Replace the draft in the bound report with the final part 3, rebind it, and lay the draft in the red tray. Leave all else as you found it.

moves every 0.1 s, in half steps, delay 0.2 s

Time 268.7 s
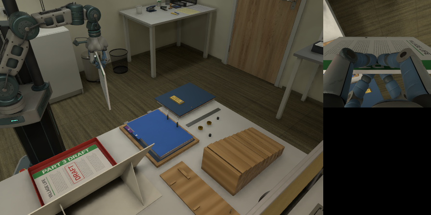C536 R417639534500600500541500591009t500486655i514500655m500514655r486500655e359573490

Ri458496462m501462468r541495464
Ri458495462m501462468r541495464
Ri458495462m501462468r541495464
Ri458495462m501462468r541495464
R498496498500504500500i458495462m501462468r541495464
R497494494500508500500i458495462m501462468r541495464
R496492489500516500500i458495462m501462468r541495464
R495492483500522500500i458495462m501462468r541495464
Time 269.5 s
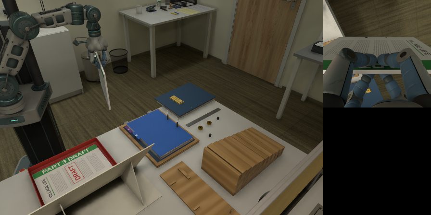C536 R417639535500600500542500591009t500486655i514500655m500514655r486500655e359573490

R494490479500530500500i458495462m501462468r541495464
R493488477500536500500i458495462m501462468r541495464
R491486475500538500500i458495461m501462468r541495463
R491486475500538500500i458495461m501462468r541495463
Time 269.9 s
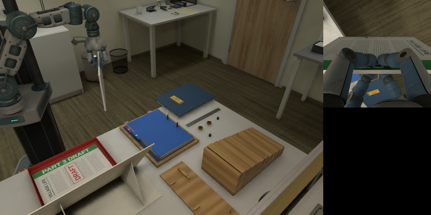C536 R416637531500600500555500583009t500486655i514500655m500514655r486500655e358572488

R491486475500538500500i458495461m501462468r541495463
R491488475500538500500i458495461m501462468r541495463
R491490475500538502500i458495461m501462468r541495463
R493490475500540502500i458495461m501462468r541495463
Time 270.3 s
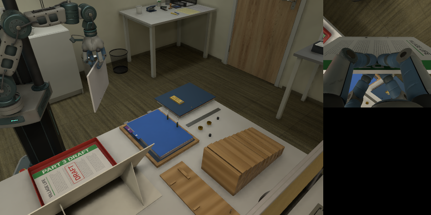C536 R414635526500600500576500565009t500486655i514500655m500514655r486500655e355570484

R495490474500540500500i458495461m501462468r541495463
R493490477500538500500i458495461m501462468r541495463
R492490479500538500500i458495461m501462468r541495463
R493492477500538500500i458495461m501462468r541495463
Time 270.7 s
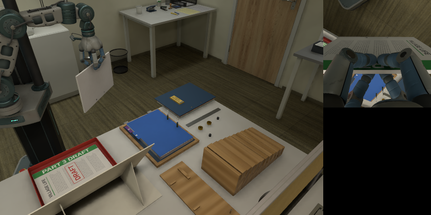C536 R413634521500600500591500540009t500486655i514500655m500514655r486500655e353568481

R493492477500538500500i458495461m501462468r541495463
R493490477500538500500i458495461m501462468r541495463
R494492479500538500500i458495461m501462468r541495463
R494492479500538500500i458495461m501462468r541495463
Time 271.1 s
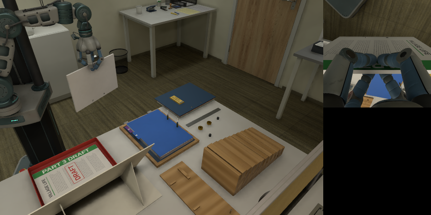C536 R411632516500600501599500514009t500486655i514500655m500514655r486500655e350567478

R493492477500538502500i458495461m501462468r541495463
R493492477500538502500i458495461m501462468r541495463
R493494477500538500500i458495461m501462468r541495463
R494492479500538500500i458495461m501462468r541495463
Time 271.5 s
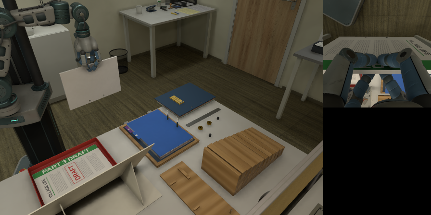C536 R410631512500600501599500486009t500486655i514500655m500514655r486500655e348566475

R492492479500538500500i458495461m501462468r541495463
R494494479498538500500i458495461m501462468r541495463
R494494479498538500500i458495461m501462468r541495463
R492492481500540500500i458495461m501462468r541495463
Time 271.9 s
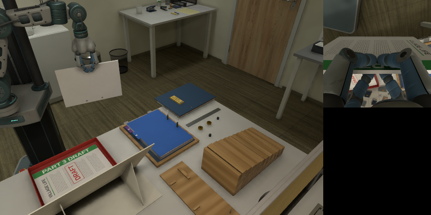C536 R409630507500600501590500456009t500486655i514500655m500514655r486500655e345565472

R494492479500540500500i458495461m501462468r541495463
R494494479500538500500i458495461m501462468r541495463
R494494481500538500500i458495461m501462468r541495463
R494494481500538500500i458495461m501462468r541495463
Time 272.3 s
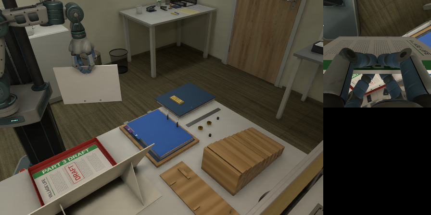C536 R408629503500600500576500435009t500486655i514500655m500514655r486500655e343564471

R494494481500538500500i458495461m501462468r541495463
R494494481500538500500i458495461m501462468r541495463
R494494481502538500500i458495461m501462468r541495463
R494494481502538500500i458495461m501462468r541495463
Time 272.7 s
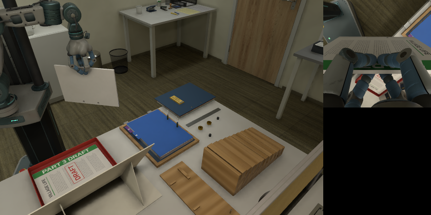C536 R407629499500600500555500416009t500486655i514500655m500514655r486500655e341563469

R494494481500538500500i458495462m501462469r541495464
R497494482500538500500i458495461m501462468r541495463
R499496484502538500500i458495461m501462468r541495463
R501496484504538497500i458495462m501462469r541495464
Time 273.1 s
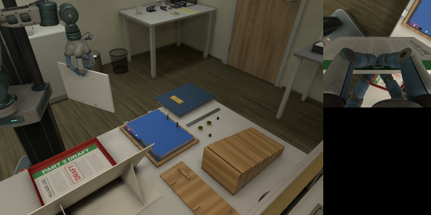C536 R406628495500600501529501404009t500486655i514500655m500514655r486500655e339563467

R505496485505538495500i458495461m501462468r541495463
R511496486505538495500i458495462m501462469r541494464
R516496487507538493500i458495461m501462468r541494463
R518498488506536491500i458495461m501462468r541494463
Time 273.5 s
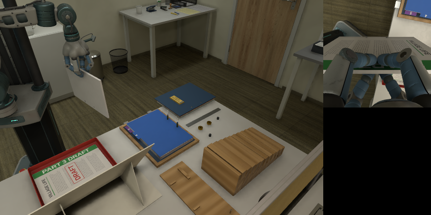C536 R406627492503600503502503400009t500486655i514500655m500514655r486500655e337562465

R516496487506536491500i458495462m501462469r541494464
R516498487506536491500i458495462m501462469r541494464
R523498483506536487500i458495461m502462469r541494463
R528500478505534485500i458495461m502462468r541494463
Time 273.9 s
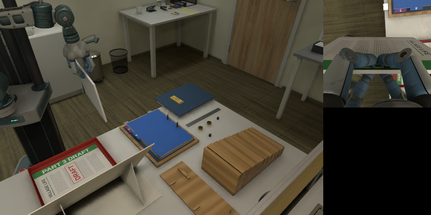C536 R410627489509599506475508403009t500486655i514500655m500514655r486500655e335562463

R535502469506530480500i458495461m502462469r541494463
R543506459506528476500i458495462m502462469r541494464
R550508452506524470500i458495461m502462469r541494463
R555512449506518468500i458495461m502462469r541494463
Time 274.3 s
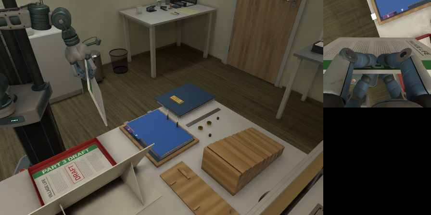C536 R416628484521598506453516413009t500486655i514500655m500514655r486500655e333561462

R559518446505512464500i458495461m502462469r541494463e489506476
R561524447505504462500i458495461m502462469r541494464
R558528454505496462500i458494461m502463469r541494464
R558530462505488462500i458494461m502463469r541494463
